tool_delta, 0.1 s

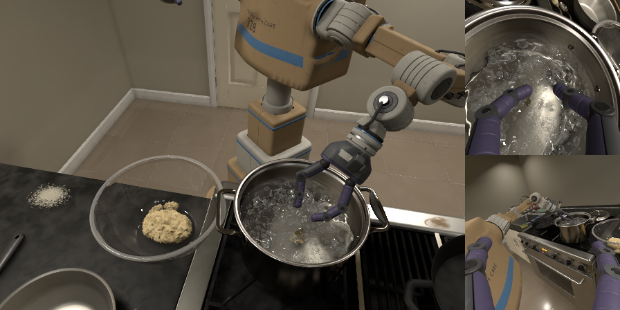R -100 254 984, 59 7 -80, -78 32 -54, 126, tips 0 -74 146, 0 74 147. L 143 489 371, -58 72 -38, -79 -39 47, 26, tips 0 21 146, 0 -21 146. Camera 680, -1 68 73, 100 1 0

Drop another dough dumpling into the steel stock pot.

R500500500500500500500 L512540493500496500507t500504500i500496500
